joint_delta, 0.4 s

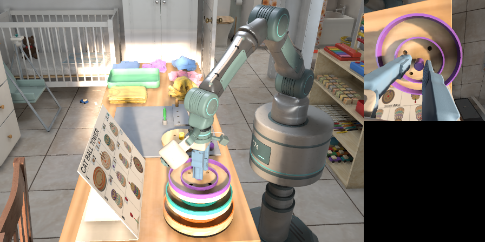R joints -27 40 83 0 57 70, 596 283 164, 0 0 -100, 69 72 0, 31. Torso joints 170. Base. Camera 977 1077 823, -33 -82 -47, -93 37 1

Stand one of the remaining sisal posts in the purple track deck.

R528420552499528515500 B500500500
